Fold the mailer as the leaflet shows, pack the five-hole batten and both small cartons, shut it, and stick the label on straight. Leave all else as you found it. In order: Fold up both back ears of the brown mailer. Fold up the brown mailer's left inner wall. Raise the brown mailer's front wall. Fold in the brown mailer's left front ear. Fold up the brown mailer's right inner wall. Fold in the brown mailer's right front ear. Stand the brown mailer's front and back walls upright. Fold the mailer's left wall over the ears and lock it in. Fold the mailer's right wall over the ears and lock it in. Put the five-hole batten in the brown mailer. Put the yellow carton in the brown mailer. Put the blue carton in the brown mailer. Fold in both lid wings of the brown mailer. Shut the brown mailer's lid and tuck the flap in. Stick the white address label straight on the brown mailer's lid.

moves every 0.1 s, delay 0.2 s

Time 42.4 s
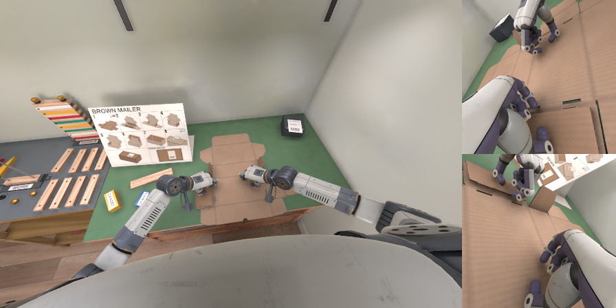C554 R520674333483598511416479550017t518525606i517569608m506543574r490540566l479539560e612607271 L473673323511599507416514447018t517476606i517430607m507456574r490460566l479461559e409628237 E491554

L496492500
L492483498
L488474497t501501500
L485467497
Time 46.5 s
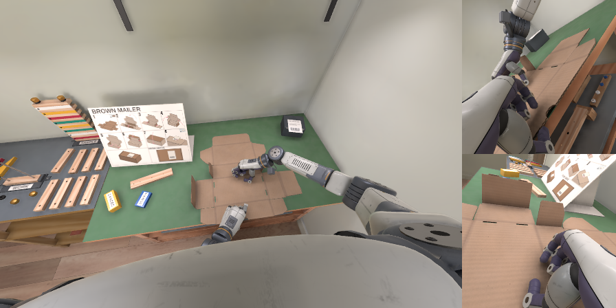C554 R511675337469589467408480534016t519525606i517569608m506543574r490540566l479539560e597608290 L510674294521591536454542422019t518477607i517430607m507456574r490460566l479461559e449624188 E491554

R501510497 L498476527495500503500e504512526
Rt495498501 L498479532494500503500e496517538
Rt495497501 L497486535494500503500t498497498e487520548
Rt496496501 L496493537494500503500t498496498e483519554
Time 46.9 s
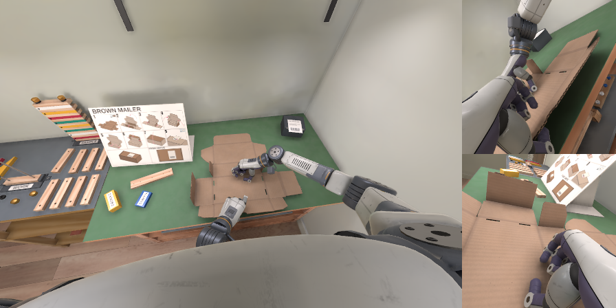C554 R511674337469589467408481534015t518526606i517569608m506543574r490540566l479539560e598607290 L509665300519593532453537420020t518478607i517430607m507456574r490460566l479461559e451626193 E491554

L496500536494500504500e483515554
Rt498496502 L497507533494500504500e484510550
Rt499495502 L497512528495500503500t499496499e484507544
L497514523495500502500e484504536
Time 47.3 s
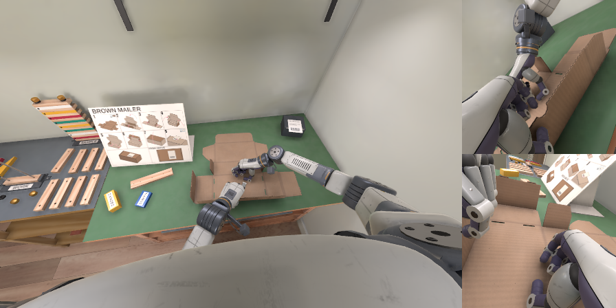C554 R511674337469589467408481534015t515526606i517569608m506543574r490540566l479539560e598607290 L508662312514596525451529417019t517477606i517430607m507456574r490460566l479461559e446633211 E491554

Rt500495502 L497514516496500502500e486502527
Rt501494502 L498513511m500502499e490500517
Le494500508
Rt501494502 Lt495496501
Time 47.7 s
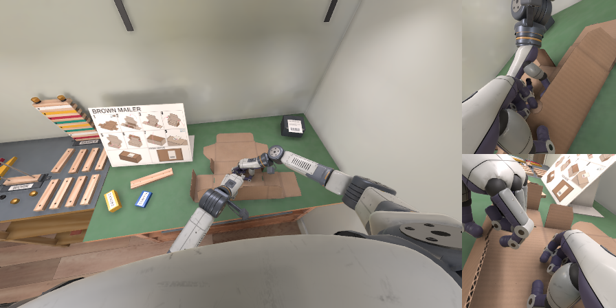C554 R511674337469589467408480533016t514526606i517569608m506543574r490540566l479539560e598607290 L507664320511598519451522416019t519476605i517430607m506454577r490460566l479461559e441635226 E491554

Rt501494502 Lt495496501
Lt495496501m500503497
Lt495496501
Lt496496500m499504497
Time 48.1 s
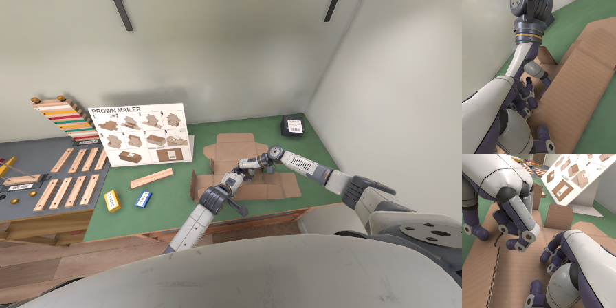C554 R511674337469589467408480533017t516525606i517569608m506543574r490540566l479539560e597607290 L506665322511598518451521415019t519476606i517430607m506454577r490460566l479461559e439635228 E491554

Lt497499500m500501499
L499503501
L499499498t498501501m500499501e495500500
L499494494m500499501e490500500
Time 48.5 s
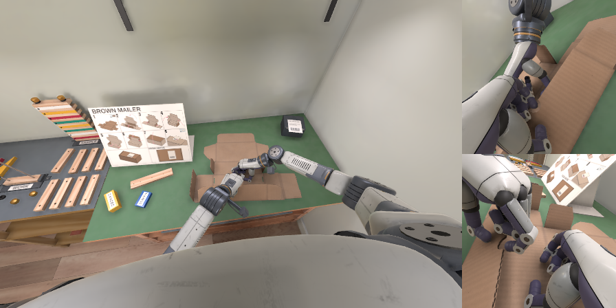C554 R511674337469589467408480534017t517524606i517569608m506543574r490540566l479539560e597608290 L506666321511598518451521416014t516473606i517430607m506458573r490460566l479461559e439635228 E491554

L498487488t499502501e482499502
L496481483499500501500t500502500e475498505
Rt498495502 L492475479498498501500t502502500e475497504
L487472479498497501500e483497497
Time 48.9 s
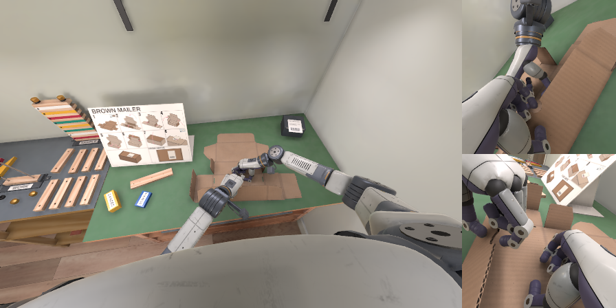C554 R511674337469589467408480534017t518524606i517569608m506543574r490540566l479539560e597607290 L506663319511598518451521416015t514474607i517430607m506457574r490460566l479461559e436634228 E491554

Rt498495501 L481475478498495503500t502500499e489498487
Rt498496501 L475481477498494504500
L468488475498493506500
Rt497497500 L463494474498493508500
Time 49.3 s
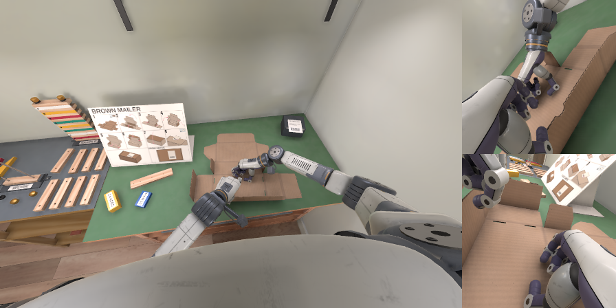C554 R511674337469589467408480534017t518524606i517569608m506543574r490540566l479539560e598607290 L501653310508598517454519413018t516476607i517430607m506457574r490460566l479461559e428633226 E491554

L462497474499493509500
Rt497496500 L464498476499493508500
L472499481499494506500
Rt497496501 L480499487499496505500
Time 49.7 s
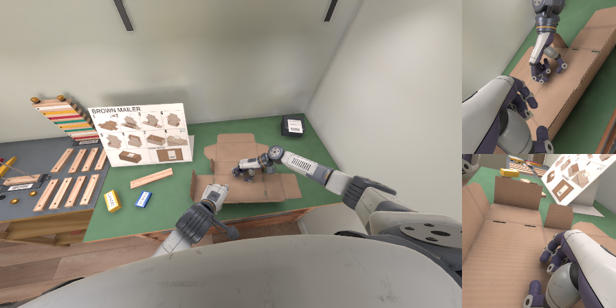C554 R511674337469589467408480534018t518523606i517569608m506543574r490540566l479539560e598607290 L487650300497599516461513409017t517476606i517430607m506457574r490460566l479461559e422631216 E491554

Rt497496501 L491500494
Rt497496501
Rt497495501
hold
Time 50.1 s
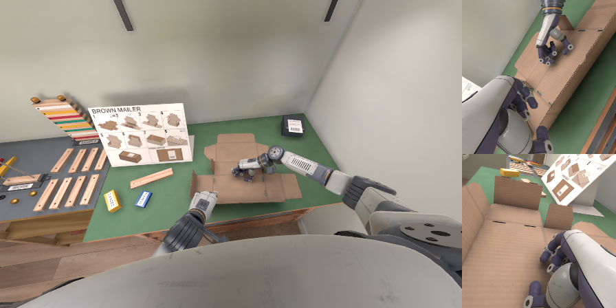C554 R511674337469589467408481534019t518522605i517569608m506543574r490540566l479539560e598607290 L478649294490598515465511407017t517476606i517430607m506457574r490460566l479461559e418628209 E491554

L500500501
Rt497494500 L500500501500499500500t500501502i500499503m500500501
Lt501506509i499492511m500499511r500501505l500500501
Rt498494500 Lt502518517i501479517m499491532r499499525l502504512
Lt499529515i503472513m498462546r498473550l499490538
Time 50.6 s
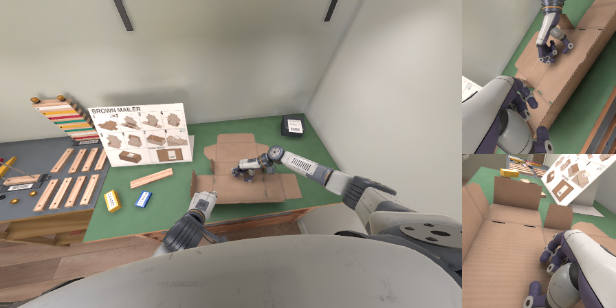C554 R511674337469589467408480534019t517522605i517569608m506543574r490540566l479539560e598608290 L478649294490598515466511407019t517476607i517429610m506457575r490460566l479461559e418628209 E491554

Rt499494500 Lt498529507i504478505m498441536r497443549l493458547
Lm499449516r499442527l491437529
Rt500494500 Lt498508499i502494499m500475502r500466506l495450505
Lm500491499r500483498l499474493
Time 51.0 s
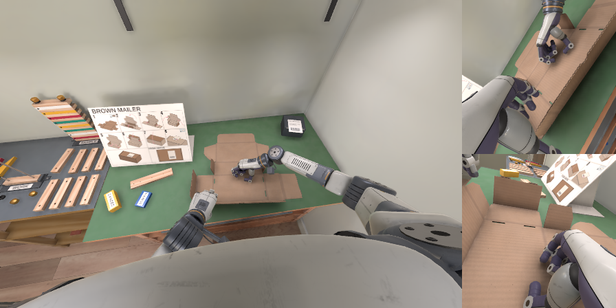C554 R511674337469589467408480534019t518522605i517569608m506543574r490540566l479539560e598608290 L478649294490598515466511406088t517508624i519399625m504410625r487421623l475437608e418629209 E491554

Rt500494500 Lr500491498l500490495
Rt500494500
Lm500499500
Lr500499500
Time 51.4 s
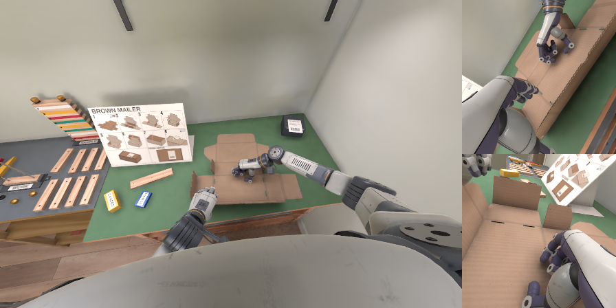C554 R511674337469589467408480534020t520521606i517569608m506543574r490540566l479539560e597608290 L478649294490598515466511406096t515512623i521394624m504394625r488395622l472398604e418629209 E491554

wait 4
Rt499495500
hold
L500501500500501500500t500490501i500505501m500507500r500506500l501504502
L499502501501502500500t500482501i500512501m500513500r500512500l501509505
L498503502503503500500t500484501i500514500m500513500r500512500
L497504504506505499500t500486500i500512500m500513500r500512500l500506503
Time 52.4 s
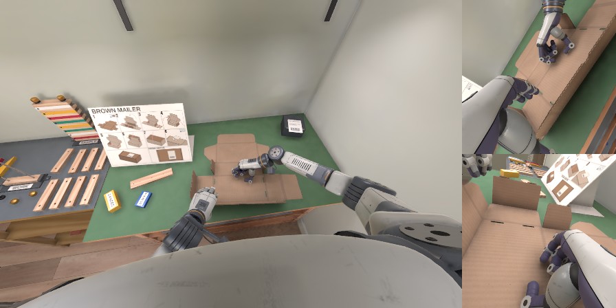C554 R511674337468589467408480534020t521521606i517569608m506543574r490540566l479539560e597608289 L478649294490598515466511407093t515506624i521398625m504398625r488397622l472399604e418628209 E491554

L495506505509508499500t500487500i500512500m500512500r500512500l500508503
L494507506510509499500t500487500i500513500m500512500r500512500l500509502
L493508506510509499500t500488500i500512500m500512500r500512500l500511501
L494508506509508499500t500491500i500512500m500512500r500512500l500512500
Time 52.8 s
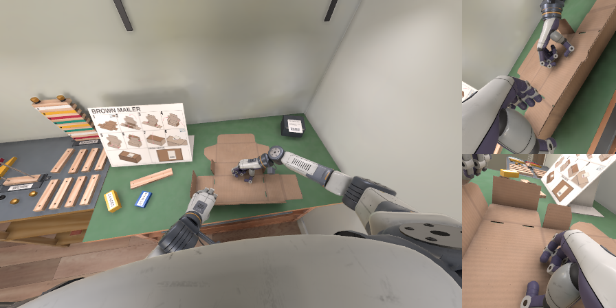C554 R511674337468589467408480534020t521521606i517569608m506543574r490540566l479539560e597608289 L477651295492597525458519411057t515487624i521416625m504415625r488414622l472409609e412626207 E491554

L495509506509507499500t500502500i500501500m500501500r500507500l500509500
L497511506507505498500t501491498i500506499m500502499r500506500l500509500
L498512506505503498500t500498500i500504500m500505500r500504500l500504500
L498512506503501498500m500504500l500504500
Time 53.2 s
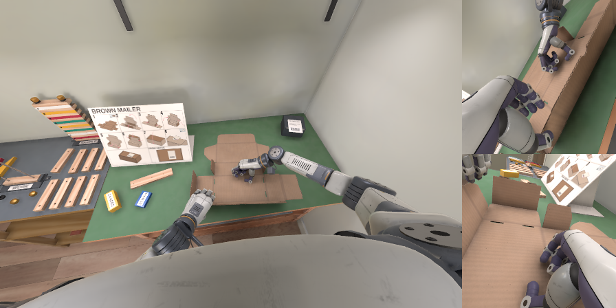C554 R511674337468589467408480534021t521521606i517569608m506543574r490540566l479539560e597608289 L475654298497593537450530419039t515479624i521426625m504425625r488426622l472423609e403621206 E491554

L498512506503501499500t500501501m500504501
L498512506503501498500t501488497i500506498m500502499l500501500
Rt498495500 L498513506503501498500t500501500i500501500m500499500
L498512506501501497500t500503501i500498501m500500501
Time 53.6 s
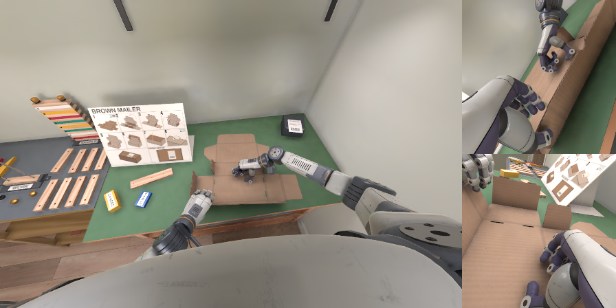C554 R511674337468589467408480534021t521521606i517569608m506543574r490540566l479539560e597608289 L474658300500591541449535422030t515475624i521431625m504430625r488430622l472428609e401620205 E491554

L497511505500502496500i500497501m500500501
L495509505498503494500
L493508506497504493500
L493508506497504492500
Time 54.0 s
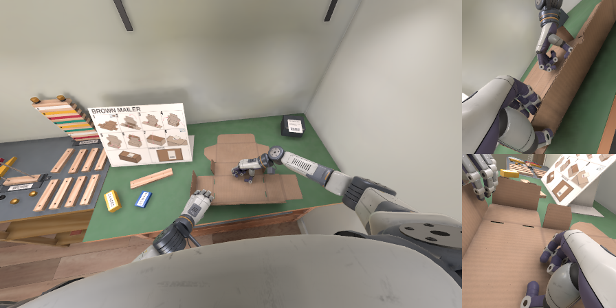C554 R511674337468589467408480534021t521521606i517569608m506543574r490540566l479539560e597608289 L473663302505590543449539423030t515476625i521431625m504430626r488430622l472428609e401620205 E491554

Rt498495500 L493508506497504492500
L494507506496505493500
L495505508496506495500
L497502511496508500500
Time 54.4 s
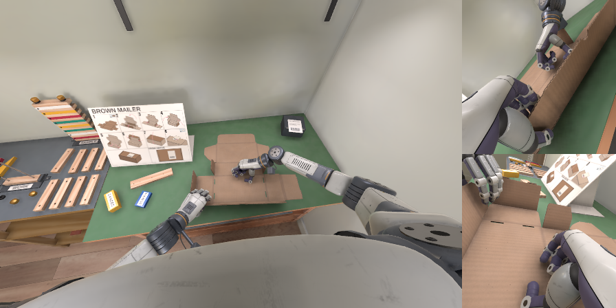C554 R511674337468589467408480534021t520521606i517569608m506543574r490540566l479539560e597608290 L471666304517591538449541425031t515476625i521431625m504430626r488430622l472428609e394617210 E491554

L500499514496510504500
L503496517498513508500
L506495518499515510500t499499500
L510495517501517510500
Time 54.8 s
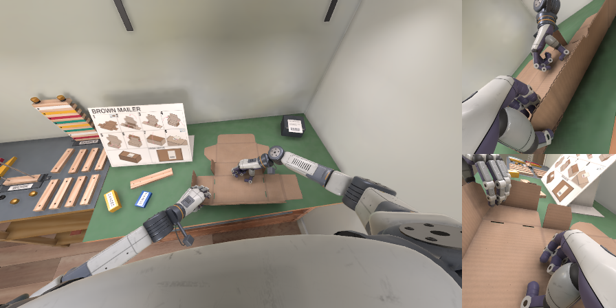C554 R511674337468589467408480534021t520521606i517569608m506543574r490540566l479539560e597608290 L470666308520593531440537429031t516476625i521431625m504430626r488430622l472428609e385612222 E491554

L512494516502518510500
L515495514504519508500
L517495513505520507500t499497499
L520496510505520506500
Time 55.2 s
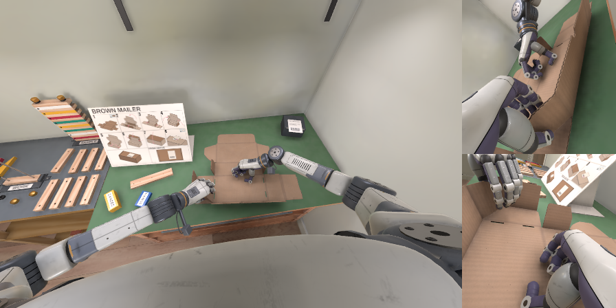C554 R511674337468589467408480534021t520521606i517569608m506543574r490540566l479539560e597608290 L473664314514595529421528445032t516477625i521431625m504430626r488430622l472428609e380606242 E491554

L522497508504520505500t498497499
L524498504503520504500t498497499e508477549
L525500501502519503500
L525502497500518503500t499497499
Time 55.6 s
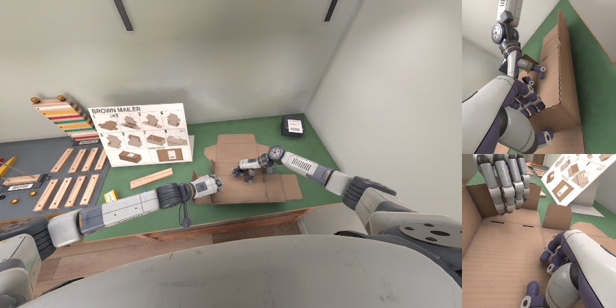C554 R511674337468589467408480534021t520521606i517569608m506543574r490540566l479539560e598608290 L481663317515594531408524470031t515477624i521431625m504430626r488430622l472428609e381599260 E491554

L525504493499516503500
L522505490497513503500t500498500
L521507487496511503500t501498500
Rt497495500 L516507486495508502500
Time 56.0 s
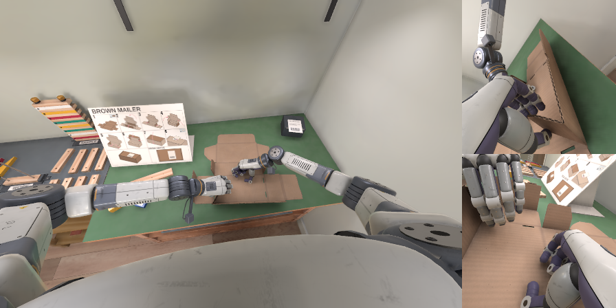C554 R511674337468589467408480534021t521521606i517569608m506543574r490540566l479539560e597608289 L490664315517594528402520492030t513475624i521431625m504430626r488430622l472428609e386591277 E491554

L512507486496505502500t502498500
L507504491497502501500
L502500498
L495493508499499499500t502499501
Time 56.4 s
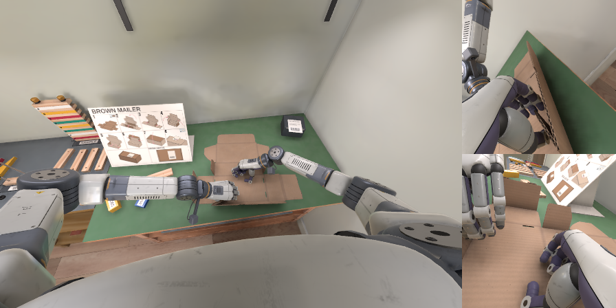C554 R511674337468589467408480534021t520520606i517569608m506543574r490540566l479539560e597608289 L496666310517596522401517501029t514475624i521431625m504430626r488430622l472428609e392587286 E491554

L488486515499498499500t502500501
L481478515497498499500
L477472510496498499500t501501500
L478469502495498499500t500501500
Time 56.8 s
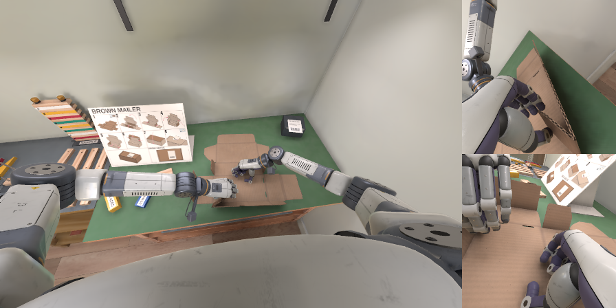C554 R511674337468589467408480534021t520520606i517569608m506543574r490540566l479539560e597608289 L493663313517596521402518499029t516474625i521431625m504430626r488430622l472428609e391584288 E491554

L483468495494499499500
L489472493494499499500t499501500
L494480495496499499500
L498491497
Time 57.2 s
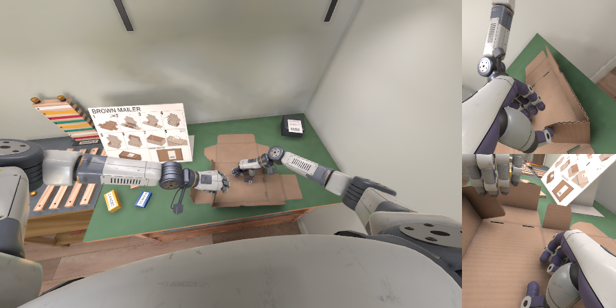C554 R511674337468589467408480534021t520520606i517569608m506543574r490540566l479539560e598608290 L486650312519597514402520496030t516475625i521431625m504430626r488430622l472428609e386566291 E491554

L499497499499500500500
L500500500
hold
hold
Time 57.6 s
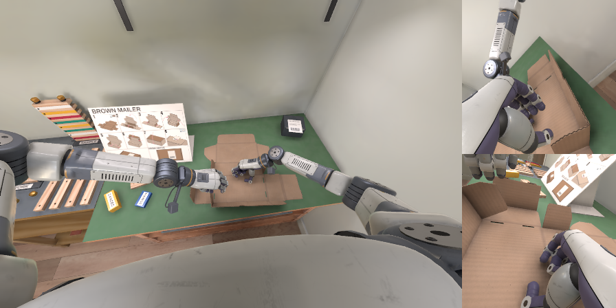C554 R511674337468589467408480534021t520520606i517569608m506543574r490540566l479539560e598608290 L484646311519597512402520495030t515476625i521431625m504430626r488430622l472428609e385560291 E491554

Rt498495500
hold
L500501502
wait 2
L501501501
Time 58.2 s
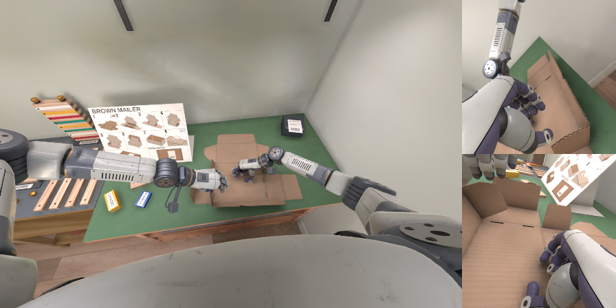C554 R511674337468589467408480534021t520520606i517569608m506543574r490540566l479539560e597608289 L484646311519597512402520495030t515476625i521431625m504430626r488430622l472428609e385559291 E491554

hold
hold
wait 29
R501502497t497495500
R501493497
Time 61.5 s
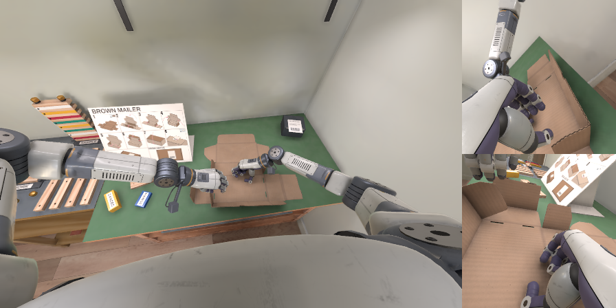C554 R511674337468589467408480534021t520520606i517569608m506543574r490540566l479539560e597608289 L485647311519597512402520495030t515476625i521431625m504430626r488430622l472428609e386559291 E491554

R501478498e513489501 L500500501
R501464500t499501500
R505458499501501500500t500506500 L502500501499498500500
R511462498503501499500t500507500 L503501504499496499500
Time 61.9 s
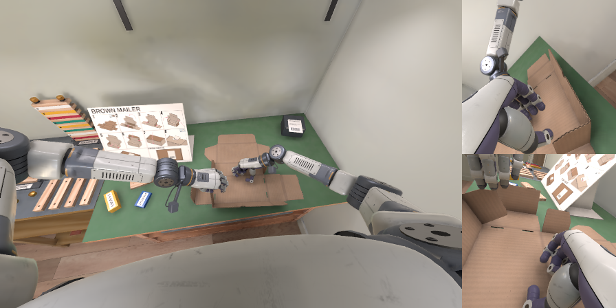C554 R511669335468589467408480534024t518517607i517569608m506543574r490540566l479539560e600606289 L484647311519597512402520495030t515476625i521431625m504430626r488430622l472428609e385559291 E491554

R524473497505502497500t500505500 L506502509499492499500
R535484496508502496500 L509503515498487499500
R545493494510503494500 L511504518497483499500
R549496493511504494500 L512504521497481499500
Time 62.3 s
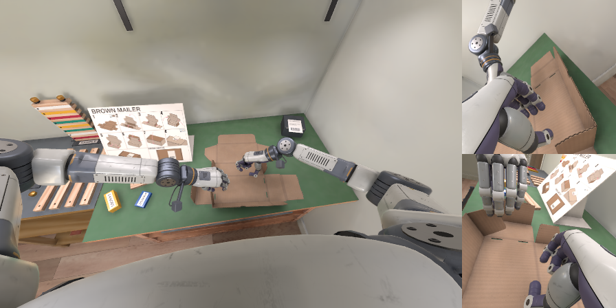C554 R518656335470591472408480535018t517524607i517569608m506543574r490540566l479539560e609598288 L486647313519597512403521487030t515476625i521431625m504430626r488430622l472428609e384564289 E491554

R551497493511504493500e533468475 L512504521498481499500
R550498493511504493500e530466475 L513504521498481499500
R550498494511503493500e527464476 L513504521498481498500
R550499494511503494500 L513505521498481498500
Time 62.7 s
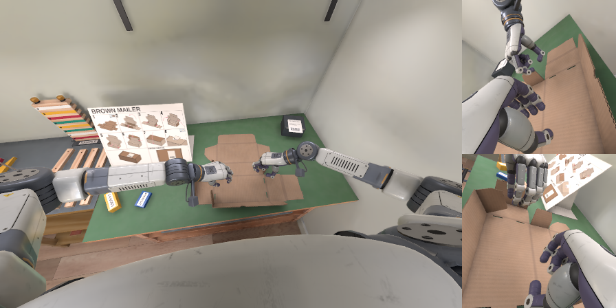C554 R537654333477597488408483537017t517524606i517569608m506543574r490540566l479539560e622587278 L491648321517598512409521463030t515476625i521431625m504430626r488430622l472428609e385582283 E491554

R550503495510503495500 L511508518498484499500
R548509495508503496500 L509512514498487499500
R546517498504502497500 L506520509499492499500
R543525500502501498500 L503527505500496500500
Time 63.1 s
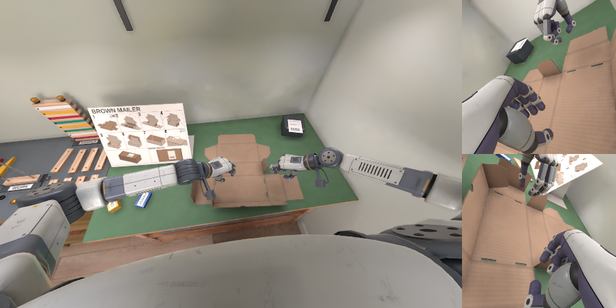C554 R556655331485599502409485538017t517524606i517569608m506543574r490540566l479539560e632574269 L495651329516598513421521442030t515476625i521431625m504430626r488430622l472428609e391594280 E491554

R540529501 L501529502
R537529501 L500528500
R531524501 L500524499
R522517501 L500517499
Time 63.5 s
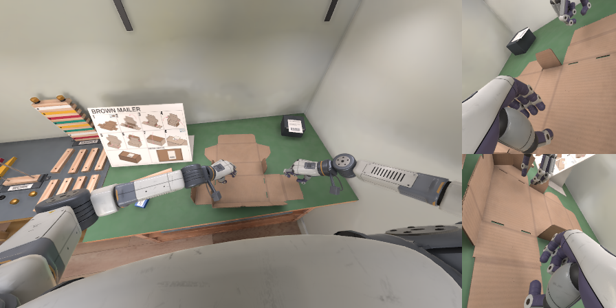C554 R573664331487599506409486539017t517524606i517569608m506543574r490540566l479539560e634572264 L497661331516598513424520438030t515476625i521431625m504430626r488430622l472428609e396601277 E491554

R511509501 L500508500
R504503500
hold
L500500500
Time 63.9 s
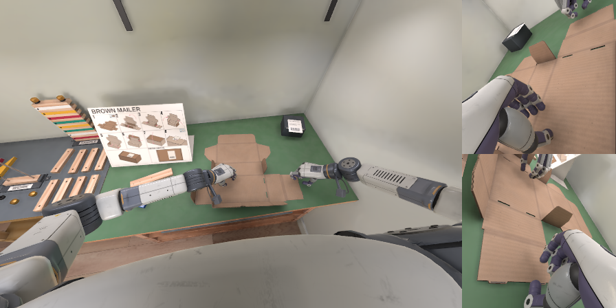C554 R581670331487599506409486539017t517524606i517569608m506543574r490540566l479539560e633575263 L496667331516598513424521438030t515476625i521431625m504430626r488430622l472428609e398604276 E491554

hold
hold
hold
L500500499
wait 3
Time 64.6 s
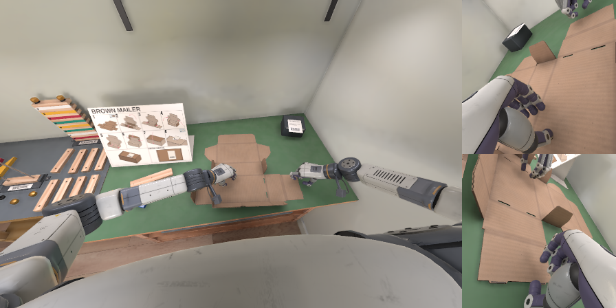C554 R581670331487599506409486539017t517524606i517569608m506543574r490540566l479539560e633575262 L497667331516598513424521438030t515476625i521431625m504430626r488430622l472428609e398604276 E491554

R501503500 L501502499500499500500
R503507499 L502504498
R503512499 L503509498
R502514499500499500500 L503512498
R501512500 L502512499
